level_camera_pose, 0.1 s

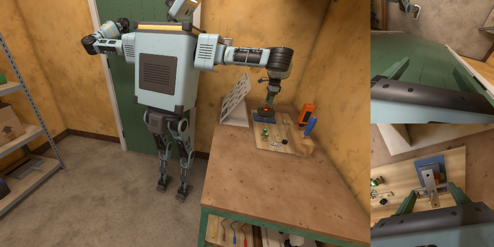R 566 462 1049, 0 100 0, 24 0 97, 80. L -463 234 1483, 0 100 1, -98 0 19, 110. Base. Camera 602, 1 52 85, 100 -1 0
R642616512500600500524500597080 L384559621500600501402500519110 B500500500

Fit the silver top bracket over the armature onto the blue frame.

R642617512500600500524500597070
